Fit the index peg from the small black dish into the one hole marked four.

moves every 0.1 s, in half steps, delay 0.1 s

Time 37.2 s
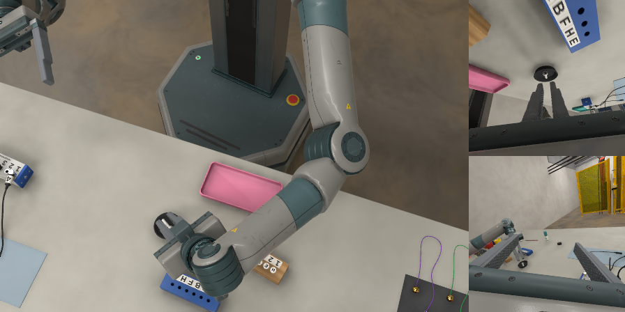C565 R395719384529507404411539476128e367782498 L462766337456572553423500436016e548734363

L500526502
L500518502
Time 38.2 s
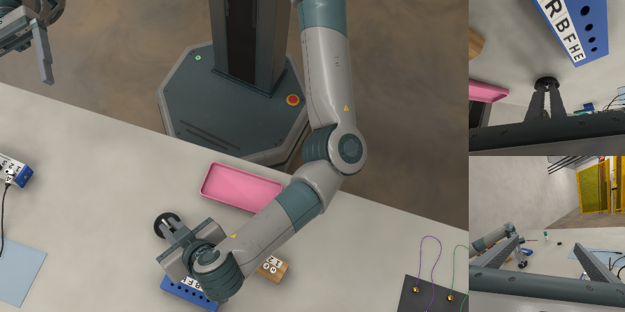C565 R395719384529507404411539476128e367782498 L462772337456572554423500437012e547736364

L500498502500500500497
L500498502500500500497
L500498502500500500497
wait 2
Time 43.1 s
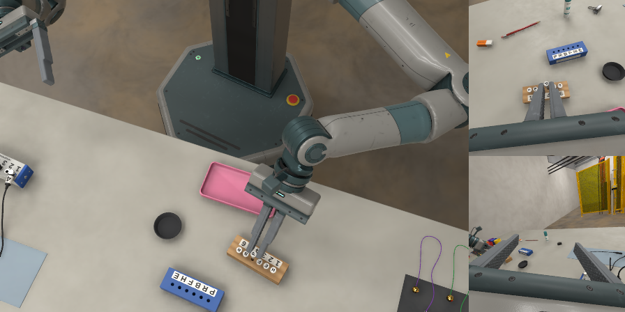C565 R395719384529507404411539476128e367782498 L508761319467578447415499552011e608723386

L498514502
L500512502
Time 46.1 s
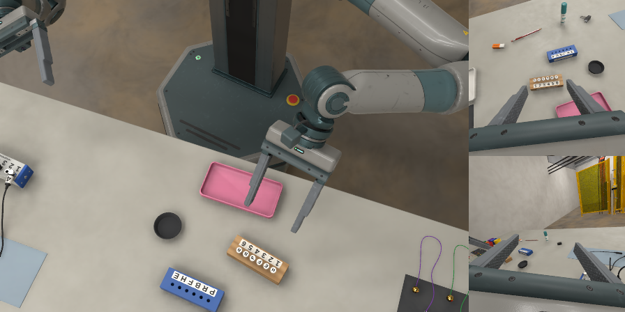C565 R395719384529507404411539476128e367782498 L516741331467578447415500552090e616712391

hold
hold
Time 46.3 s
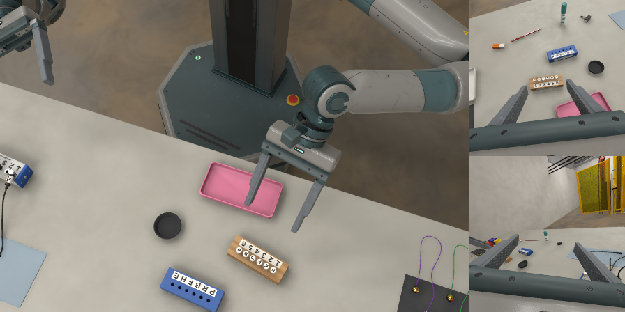C565 R395719384529507404411539476128e367782498 L516741332467578447415500552090e616712391

hold
hold
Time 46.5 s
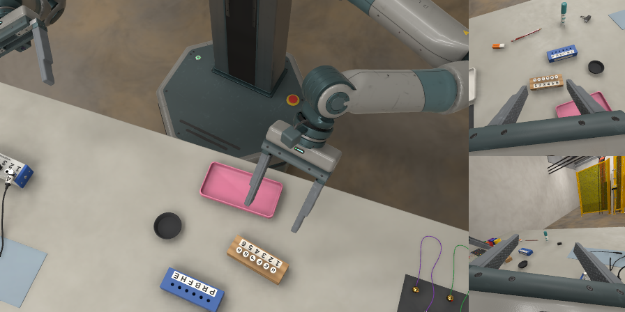C565 R395719384529507404411539476128e367782498 L516741332467578447415500552090e616712391

hold
hold
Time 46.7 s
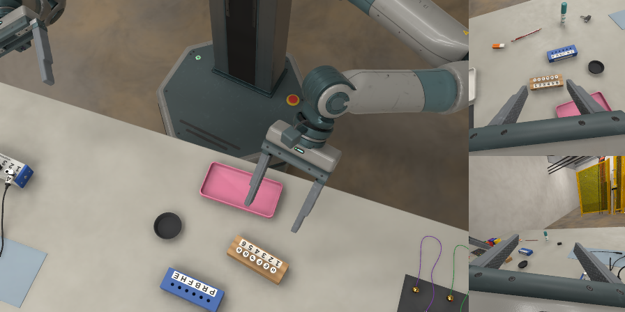C565 R395719384529507405411539476128e367782498 L516741331467578447415500552090e616712391

done
